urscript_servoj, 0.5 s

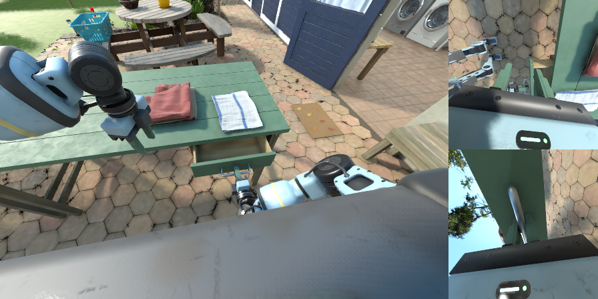R joints 73 22 -123 92 -37 -91 38, 473 -124 715, 98 1 -18, -18 0 -98, 12. L joints 110 39 -81 108 90 -98 -39, 470 164 995, -1 0 -100, 95 -30 -1, 47. Torso joints 438. Base. Head -10 55. Camera 169 -13 1338, 56 -10 -82, -17 -98 0
servoj([1.2763, 0.3905, -2.1520, 1.6047, -0.6418, -1.5884, 0.6650]) # right
rq_move(228) # right
servoj([1.9218, 0.6743, -1.4138, 1.8776, 1.5790, -1.7062, -0.6745]) # left
rq_move(147) # left
set_torso([0.438])
set_base([0.000, 0.000, 0.0000])
set_head([-0.1754, 0.9589])

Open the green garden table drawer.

servoj([1.2200, 0.4101, -2.1718, 1.6949, -0.7012, -1.6896, 0.6307]) # right
rq_move(255) # right
servoj([1.9224, 0.6759, -1.4132, 1.8840, 1.5795, -1.7068, -0.6697]) # left
set_base([0.000, 0.000, -0.0001])
set_head([-0.1733, 0.9589])
